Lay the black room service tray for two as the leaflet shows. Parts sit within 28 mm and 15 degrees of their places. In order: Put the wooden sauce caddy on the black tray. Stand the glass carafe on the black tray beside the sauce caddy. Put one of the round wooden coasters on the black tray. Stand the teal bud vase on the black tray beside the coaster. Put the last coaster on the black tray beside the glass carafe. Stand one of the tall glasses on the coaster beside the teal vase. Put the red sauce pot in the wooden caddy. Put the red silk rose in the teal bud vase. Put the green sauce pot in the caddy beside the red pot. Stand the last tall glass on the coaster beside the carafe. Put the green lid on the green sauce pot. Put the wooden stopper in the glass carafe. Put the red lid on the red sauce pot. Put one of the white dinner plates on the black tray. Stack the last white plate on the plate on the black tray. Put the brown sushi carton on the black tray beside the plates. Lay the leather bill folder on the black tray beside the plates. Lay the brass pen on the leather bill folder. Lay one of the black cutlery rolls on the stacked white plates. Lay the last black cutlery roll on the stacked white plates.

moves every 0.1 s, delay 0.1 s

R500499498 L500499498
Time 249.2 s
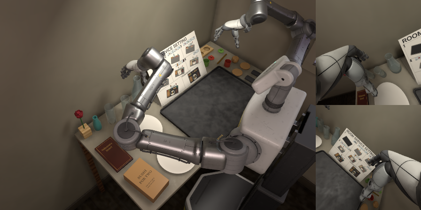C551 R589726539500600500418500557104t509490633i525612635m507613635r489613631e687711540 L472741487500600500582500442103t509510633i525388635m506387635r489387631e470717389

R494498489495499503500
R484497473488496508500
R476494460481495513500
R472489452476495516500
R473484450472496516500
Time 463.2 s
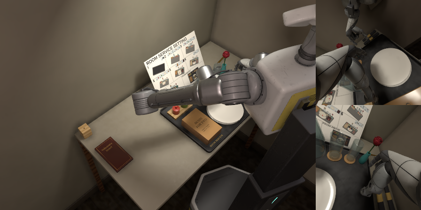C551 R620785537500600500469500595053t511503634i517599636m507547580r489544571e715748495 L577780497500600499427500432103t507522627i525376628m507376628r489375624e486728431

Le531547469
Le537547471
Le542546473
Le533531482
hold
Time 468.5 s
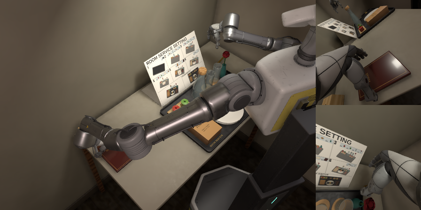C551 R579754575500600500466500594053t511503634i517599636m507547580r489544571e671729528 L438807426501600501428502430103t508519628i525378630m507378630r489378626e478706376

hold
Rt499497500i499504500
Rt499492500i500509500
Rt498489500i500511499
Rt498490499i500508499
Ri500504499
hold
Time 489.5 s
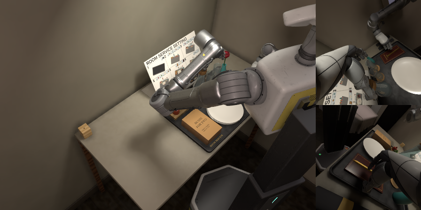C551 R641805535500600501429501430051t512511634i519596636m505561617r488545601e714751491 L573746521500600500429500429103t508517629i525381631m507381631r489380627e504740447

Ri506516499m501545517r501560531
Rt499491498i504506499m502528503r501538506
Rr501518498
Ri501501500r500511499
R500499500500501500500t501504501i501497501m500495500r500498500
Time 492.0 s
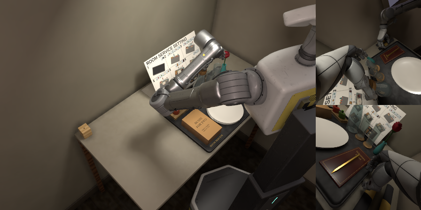C551 R649805542497600493414501551043t514521634i525581635m506581635r489581632e709764456 L573746521500600500429500429103t508517629i525381631m507381631r489380627e504740447

R504499502500519500500
R504499502500520500500
R504500502499520500500
R504500502499520501500
R504500503500520501500e489503490
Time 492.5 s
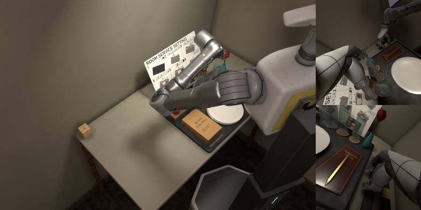C551 R651805543493600493438501578044t514521634i525581635m506581635r489581632e698768447 L573746521500600500429500429103t508517629i525381631m507381631r489380627e504740447

R504500502500519500500e494501492
R504500502500519500500e498500494
R504499502500520501500e501500496
R504499502500520501500e504499498
R504500502500519501500e500500498
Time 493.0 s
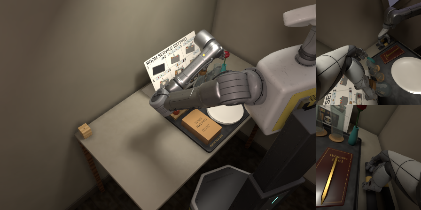C551 R653805545489599496473501596044t514521634i525581635m506581635r489581632e698768444 L573746521500600500429500429103t508517629i525381631m507381631r489380627e504740447

R504500502500519501500e495501498
R504500502500520501500e496501499
R504499502500520501500e500500502
R504500502500520501500e502499505
R504500502500519501500e496501504
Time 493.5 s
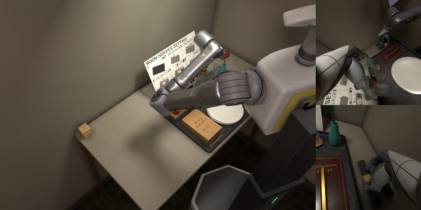C551 R655805547487599499505501600044t514521634i525581635m506581635r489581632e698768443 L573746521500600500429500429103t508517629i525381631m507381631r489380627e504740447

R504500502500519501500e494501504
R504499502500520501500e498501507
R504499502500520501500e499500509
R504500502500520501500e496501509
R504500502500519501500e497501511
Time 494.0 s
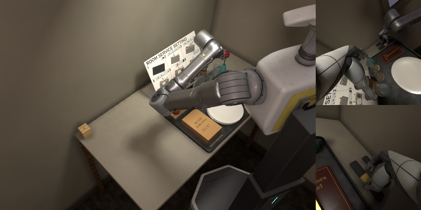C551 R657806549485599504540502592044t514521634i525581635m506581635r489581632e696769446 L573746521500600500429500429103t508517629i525381631m507381631r489380627e504739447

R504499502501519500500e498501512
R503499502501518500500e495501511
R503500501500516501500e491501509
R503500501500514501500e494500510
R502499501500512500500e498500511
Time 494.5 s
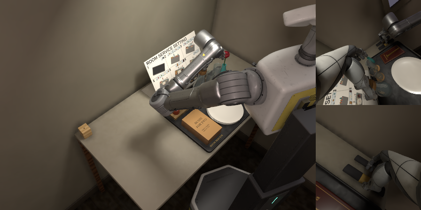C551 R658806550486599510566502575044t514521634i525581635m506581635r489581632e694769450 L573746521500600500429500429103t508517629i525381631m507381631r489380627e504740447

R502499501501509500500
R501500500500505500500
hold
hold
hold
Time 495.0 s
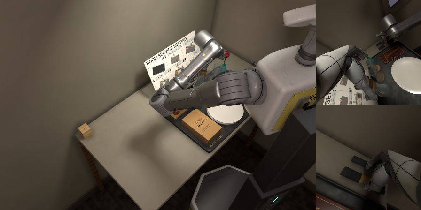C551 R659806551487599511572502569044t514521634i525581635m506581635r489581632e692769452 L573746521500600500429500429103t508517629i525381631m507381631r489380627e504740447

hold
hold
hold
R501498499
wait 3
R500511499500499500500
R501521499500498500500
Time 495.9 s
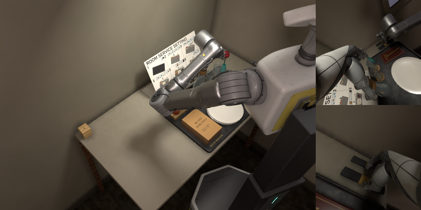C551 R659807551487599511572502570044t514521634i525581635m506581635r489581632e693769452 L573746521500600500429500429103t508517629i525381631m507381631r489380627e504740447

R501522499
R501517499501499501500e505499500
R500509499e504499501
R501503499500499500500
hold
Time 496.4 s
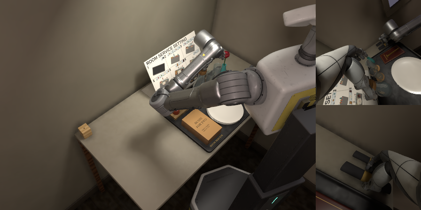C551 R659815551486598511570502571044t514521634i525581635m506581635r489581632e694769451 L573746521500600500429500429103t508517629i525381631m507381631r489380627e504740447

hold
R500500499t500502500i500498500m500498500r500498500
R500501499t501505500i500495500m500495500r500494500
R500501499
Rt501504500i500495500m500495500r500494500
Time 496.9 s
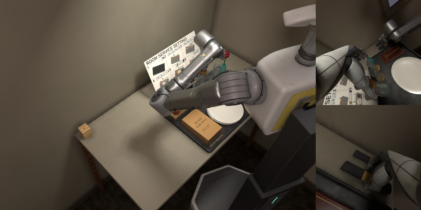C551 R659815551486598511570502572036t514524634i525576635m506577635r489576632e694769451 L573746521500600500429500429103t508517629i525381631m507381631r489380627e504740447

Rt500499500i500495500m500495500r500494500
Ri500495500m500499500r500499500
Rt501507498i500498499m500499499r500498499
Rt502520496i499494498m500498499r500498499
Rt503529492i499489496m500493498r500496499
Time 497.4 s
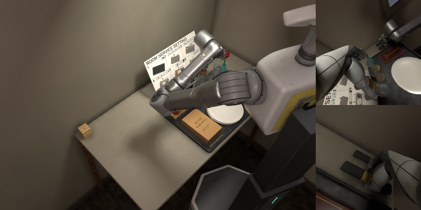C551 R659815551486598511570502572033t514525634i525574635m506575635r488574631e694769451 L573746521500600500429500429103t508517629i525381631m507381631r489380627e504740447

Rt503529492i499486496m500492498
Rt503528492i499484496m500491497r500495499
Rt502528492
R501498499t502528491
R500489499t502528491
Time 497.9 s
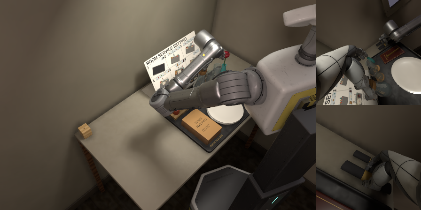C551 R659815551486598511570502572031t515527634i525573635m507574635r488574632e694769451 L573746521500600500429500429103t508517629i525381631m507381631r489380627e504740447

R499479497500499500500t502528491r500494498
R491477489500493500500t502528491
R483480480500487500500t502528491
R477485475500483500500t502528491r500495499e513498490
R476488474500481500500t502528491e515497491
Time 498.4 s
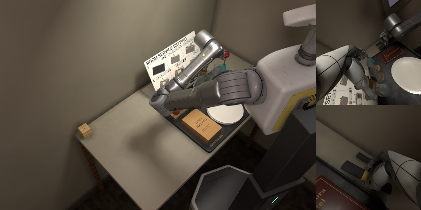C551 R653806544485598509558502582031t515526634i525573635m507574635r488573631e697768447 L573746520500600500429500429103t508517629i525381631m507381631r489380627e504740447

R476492474500480500500t502528491e515496492
R475493474500480500500t502528491e514496493
R475495474500481501500t502528491e513496494
R475496474500481501500t502528491e513496496
R476498474499481501500t502528491e512496498
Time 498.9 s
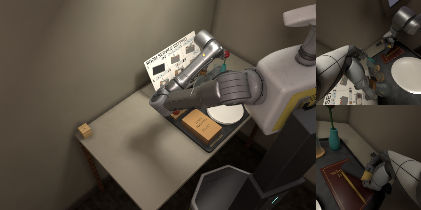C551 R640803530483599503526501596031t515527634i525573635m507574635r488574632e705766443 L573746521500600500429500429103t508517629i525381631m507381631r489380627e504740447

R476499474499481500500t502528491e511497500
R475499473500481500500t502528491e511497502
R475500473500481501500t502528491
R475500474500480501500t502528491
R475499474499480500500t502528491
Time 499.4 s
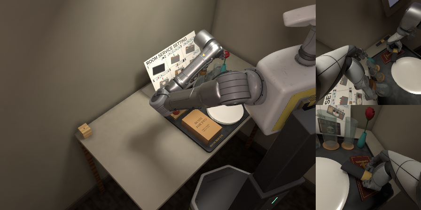C551 R627803517483599497492501600031t515527634i525573635m507574635r488574632e710765443 L573746521500600500429500429103t508517629i525381631m507381631r489380627e504740447

R475499474499481500500t502528491
R475500474500481501500t502528491
R475500474500481501500t502528491e504498514
R475500474499481501500t502528491
R475500474499481500500t502528491
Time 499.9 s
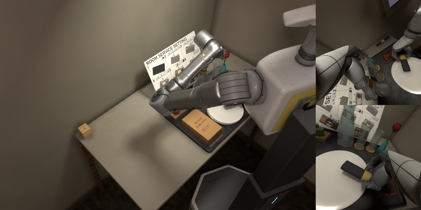C551 R614803503485599491459502591031t515527634i525573635m507574635r488574632e711764448 L573746520500600500429500429103t508517629i525381631m507381631r489380627e504740447

R475500474500481500500t502528491
R476499476500482501500t502528491
R479499478500483501500t502528491
R484501483499487500500t502528491
R489504488499491500500t502528491
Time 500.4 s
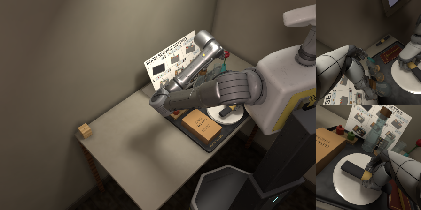C551 R602803491489599488433502575031t515527634i525573635m507574635r488574632e709765455 L573746520500600500429500429103t508517629i525381631m507381631r489380627e504740447

R494509493t502528491
R498512498t502528491
R500508499t502528491
R501503500t502528491
Rt502528491
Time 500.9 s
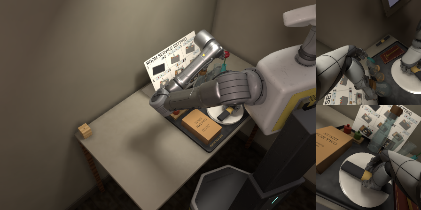C551 R601808490489598486431503572031t515527634i525573635m507574635r488574632e708765455 L573746520500600500429500429103t508517629i525381631m507381631r489380627e504740447

Rt502528491
Rt501521494i498488497m499493498r500496499
R501500499t500507498i499496499m500498499r500499500
Rt500499500i500501500m500501500r500501500
hold
R500498499i501501500m500501500r500501500e501499505
